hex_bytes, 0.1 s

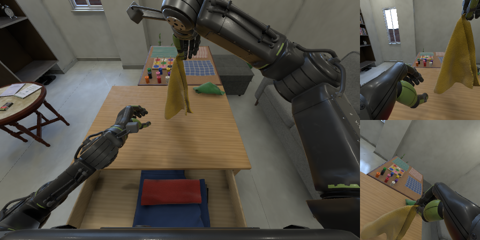R 7 207 459, 3 96 26, 9 -26 96, 0, tips 14 45 122, 22 51 126, 4 45 124, -13 47 121, -28 49 110. L -134 395 340, 47 71 52, 39 36 -85, 30, tips 15 -24 125, 21 -69 126, 4 -70 126, -12 -70 122, -27 -72 109. Base. Head 0 50. Camera 1334, 0 77 64, 100 0 0

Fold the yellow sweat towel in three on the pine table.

8268087FE7F67EF83AFFF80080080080080080080080080080080080080080080082080B80F81B83D780AEC800800800800800800800800800800800800800800800800800800800800
